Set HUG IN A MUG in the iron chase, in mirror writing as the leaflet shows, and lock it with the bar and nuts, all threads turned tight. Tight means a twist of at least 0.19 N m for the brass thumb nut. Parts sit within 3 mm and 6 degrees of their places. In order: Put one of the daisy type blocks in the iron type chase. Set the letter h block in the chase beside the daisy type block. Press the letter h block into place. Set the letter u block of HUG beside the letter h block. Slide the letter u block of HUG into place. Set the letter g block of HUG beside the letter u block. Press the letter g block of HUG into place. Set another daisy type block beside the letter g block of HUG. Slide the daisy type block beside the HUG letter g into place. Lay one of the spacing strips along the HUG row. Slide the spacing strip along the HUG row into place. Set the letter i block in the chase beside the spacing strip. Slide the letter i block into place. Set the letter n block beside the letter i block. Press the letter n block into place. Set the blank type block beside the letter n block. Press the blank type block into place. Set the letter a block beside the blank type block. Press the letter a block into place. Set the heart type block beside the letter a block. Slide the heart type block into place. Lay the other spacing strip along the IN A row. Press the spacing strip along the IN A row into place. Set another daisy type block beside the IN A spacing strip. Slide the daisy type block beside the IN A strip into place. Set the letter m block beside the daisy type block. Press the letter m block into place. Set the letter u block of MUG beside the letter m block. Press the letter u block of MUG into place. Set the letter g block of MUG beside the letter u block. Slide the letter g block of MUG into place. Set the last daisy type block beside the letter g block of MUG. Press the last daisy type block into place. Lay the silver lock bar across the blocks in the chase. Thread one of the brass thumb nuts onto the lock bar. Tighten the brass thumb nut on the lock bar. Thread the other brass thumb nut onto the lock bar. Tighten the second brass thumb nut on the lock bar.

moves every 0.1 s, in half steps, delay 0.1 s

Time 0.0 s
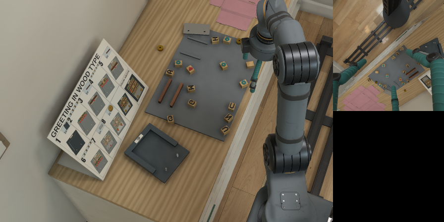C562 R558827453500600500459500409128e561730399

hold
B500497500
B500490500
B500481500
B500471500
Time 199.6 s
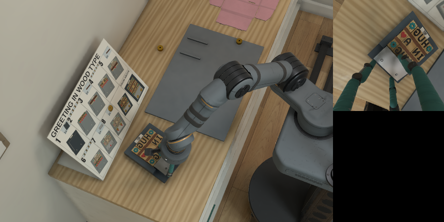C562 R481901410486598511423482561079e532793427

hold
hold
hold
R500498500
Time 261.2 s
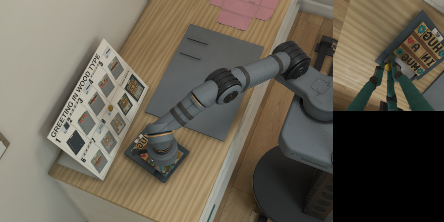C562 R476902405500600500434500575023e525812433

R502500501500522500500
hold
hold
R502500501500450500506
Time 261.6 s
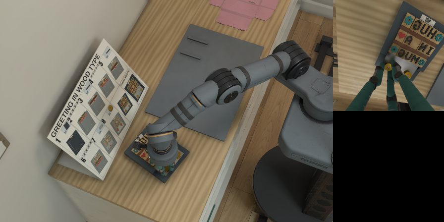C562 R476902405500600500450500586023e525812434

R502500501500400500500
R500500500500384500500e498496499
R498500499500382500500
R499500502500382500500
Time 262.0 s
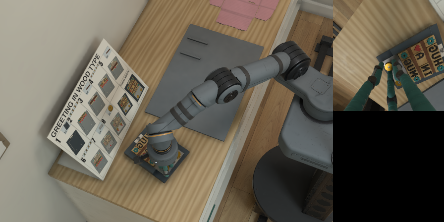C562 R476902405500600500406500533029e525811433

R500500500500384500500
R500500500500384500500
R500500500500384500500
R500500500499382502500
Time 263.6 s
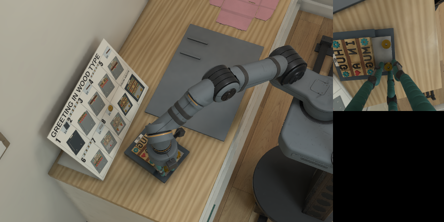C562 R476902405500600500599500510029e523804432

R500500500500384500500
R500500500500382500500
R500500500500398500492
R500500500500482500500
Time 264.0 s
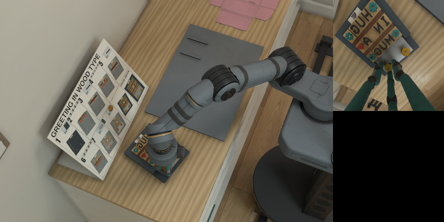C562 R476902405500600500555500583029e523803431

R500500500500572500500
R500500500500612500500e503510504
R500500500500616500500
R500500500500616500500
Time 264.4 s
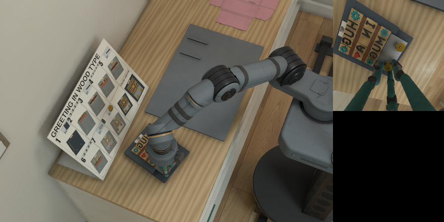C562 R476902405500600500589500546029e523803431

R500500500500616500500
R499500502500616500500
R499500502498616499500e501512507
R500500500498618499500
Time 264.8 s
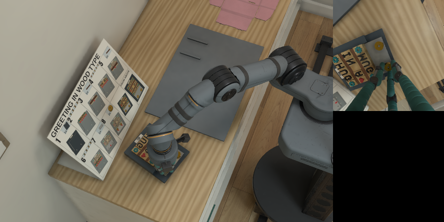C562 R476902405500600500592500460023e523804431

R502500501500618500500
R502500501500616500500
R502500501500616500500
R502500501501616498500
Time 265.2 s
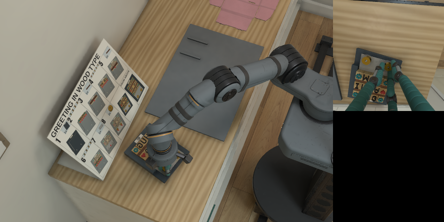C562 R476902405499600500526500403023e524806432

R502500501501616498500
R502500501500618500500e503512504
R502500501500618500500
R502500501500616500500
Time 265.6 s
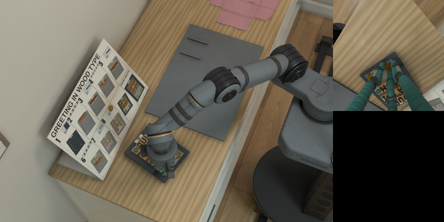C562 R476902405500600500441500420023e524807432

R502500501500616500500
R502500501500616500500
R503500499500618500500e502514501
R503500499500616500500
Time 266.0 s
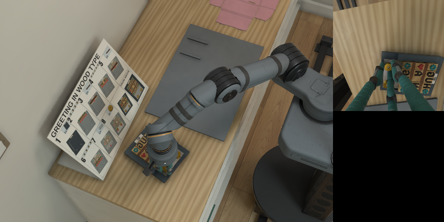C562 R476902405500600500400500496023e524809433

R501500498500616500500
R501500498500618500500
R501500498500608500500
R500500500498566499500
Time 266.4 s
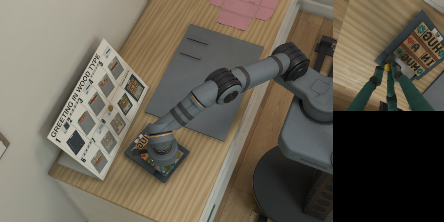C562 R476902405499600500434499575023e525811433

R500500500498522499500
R500500500500504500500
hold
hold
R500500500500450500506
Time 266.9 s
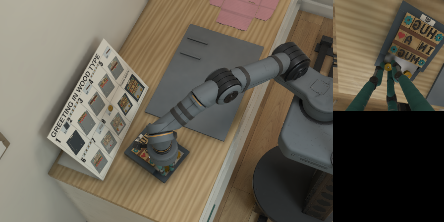C562 R476902405500600500450500586023e525812434

R500500500500400500500
R501500498500384500500
R501500498500382500500
R499500502500382500500
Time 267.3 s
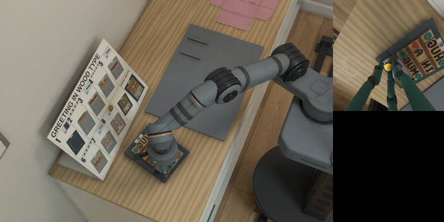C562 R476902405500600500410500543029e525810433

R497500501500382500500
R500500500500384500500e502500501
R501500498500384500500
R500500500500384500500
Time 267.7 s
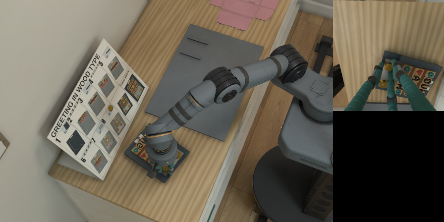C562 R476902405500600500410500456029e524808432

R499500502500384500500
R500500500498384499500
R500500500498384499500
R500500500500384500500
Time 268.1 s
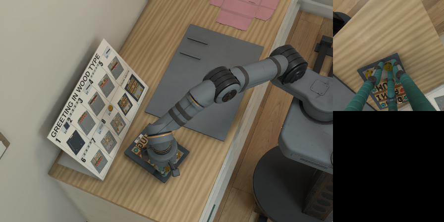C562 R476902405500600500478500403029e524807432

R500498500499384502500
R500500500500382500500e504500502
R500500500500382500500
R500500500500384500500
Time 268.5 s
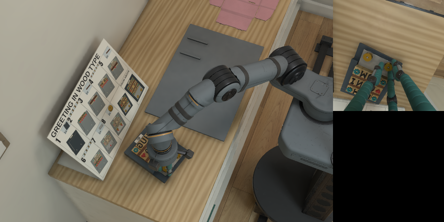C562 R476902405500600500562500422029e524805432

R500500500500384500500
R500500500500384500500
R500500500500384500500
R500500500500382500500
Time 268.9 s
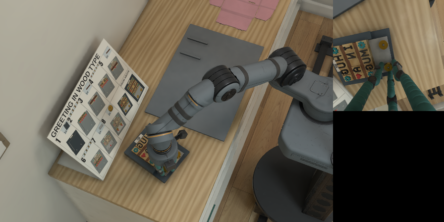C562 R476902405500600500600500499029e523804431

R500500500500382500500
R500500500500384500500
R500500500500400500492e502502501
R500500500500482500500
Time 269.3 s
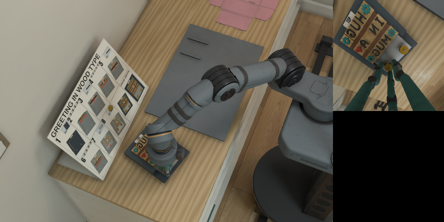C562 R476902405500600500563500578029e523803431

R500500500500572500500
R502500501500610500500
R501500498500616500500
R501500498501618498500
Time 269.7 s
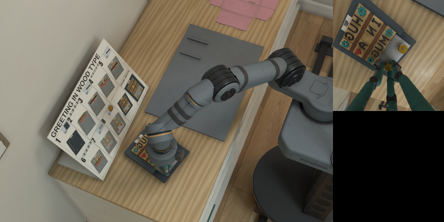C562 R476902405500600500583500556024e523803431

R501500498501618498500e500510500
R500500500500616500500
R500500500500616500500
R500500500500616500500
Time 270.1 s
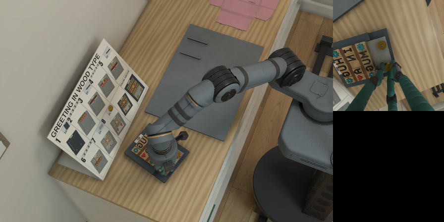C562 R476902405500600501596500471023e523805431

R500500500500616500500
R500500500500618500500e505510507
R500500500500618500500
R500500500500616500500
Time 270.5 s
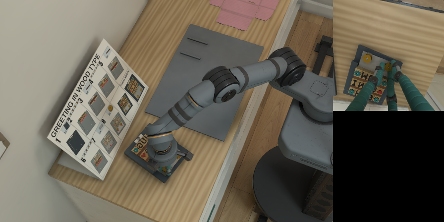C562 R476902405500600501537501407023e523806431

R500500500500616500500
R500500500500616500500
R500500500500618500500
R500500500500618500500e503508504
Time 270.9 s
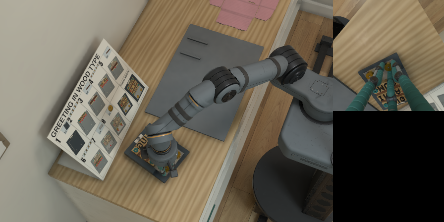C562 R476902405500600500451501413023e523807432

R502500501500616500500
R502500501500616500500
R502500501500616500500e501512503
R502500501500616500500
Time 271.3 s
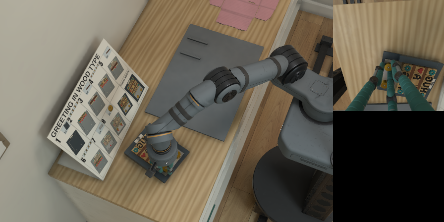C562 R476902405500600500401500484023e524808433

R502500501500618500500
R502500501501618498500
R502500501501608498500
R502500501501566498500
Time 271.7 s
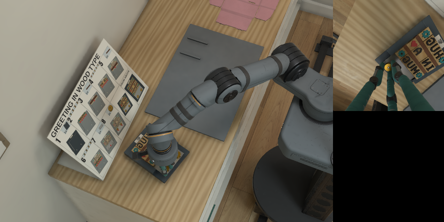C562 R476902405500600500426500567023e525810433

R502500501500522500500
hold
hold
R501500498501450498506
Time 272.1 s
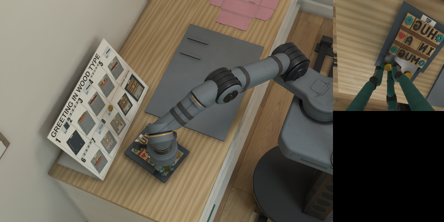C562 R476902405499600500449500586023e525811433

R501500498501400498500e496500496
R501500498500384500500
R499500502499382502500
R499498502500382500500
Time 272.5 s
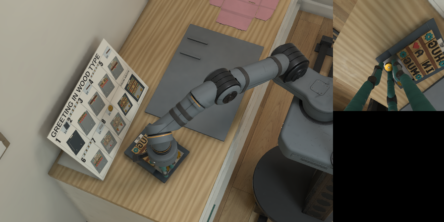C562 R476902405500600500410500543030e524810433

R500500500500382500500
R498500499500384500500
R500500500500384500500
R500500500500384500500e502500501
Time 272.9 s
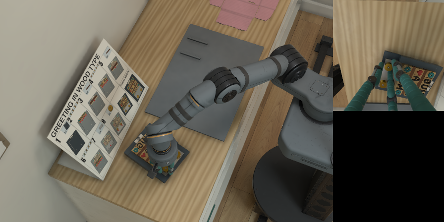C562 R476902405500600500410500456030e524808432

R500500500500384500500
R500500500498384499500
R500500500498384499500
R500500500500382500500
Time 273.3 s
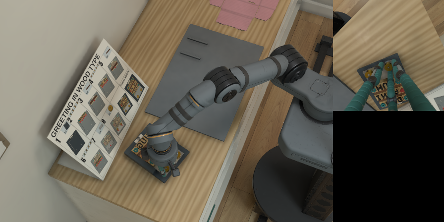C562 R476902405500600500478500402030e524807432

R500500500500382500500
R500500500500384500500
R500500500500384500500
R500500500500384500500e502502501
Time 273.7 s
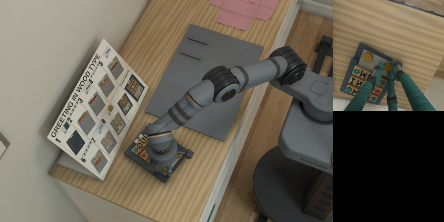C562 R476902405500600500563500422030e523805431

R500500500500384500500
R501500503500382500500
R500500500500382500500
R501500498500384500500
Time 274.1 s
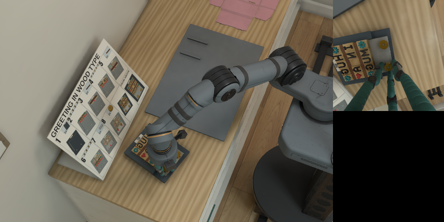C562 R476902405500600500600500500030e523804431

R500500500500384500500
R500500500500384500500
R500500500500400500492
R500500500500478500500
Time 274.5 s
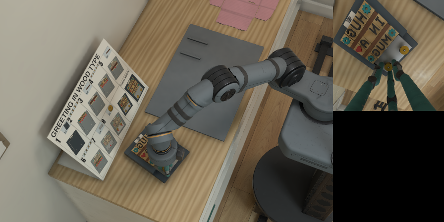C562 R476902405500600500562500578030e523803430

R500500500500562500500e503508504
R500500500500602500500
R502500501500608500500
R502500501500608500500
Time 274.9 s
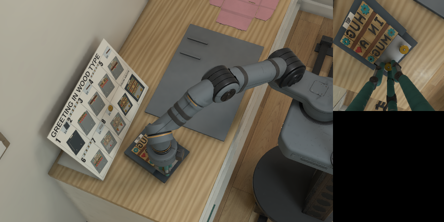C562 R476902405500600500579500561024e523804431

R500500500500608500500
R500500500501608498500
R501500498501606498500e500510500
R501500498500606500500
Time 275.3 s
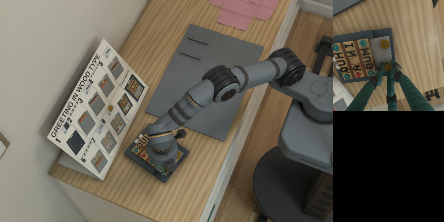C562 R476902405500600500599500483023e523804431

R501500498500606500500
R501500498500606500500
R501500498500608500500
R501498498497608501500e502506505
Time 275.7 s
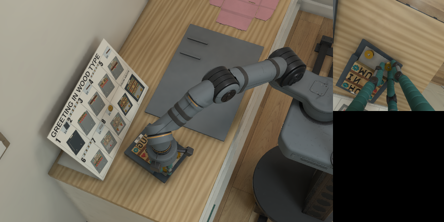C562 R476902405500600501555501417023e523805431

R501498498497606501500
R501498498500606500500
R501498498500608500500
R501498498500606500500e503508504
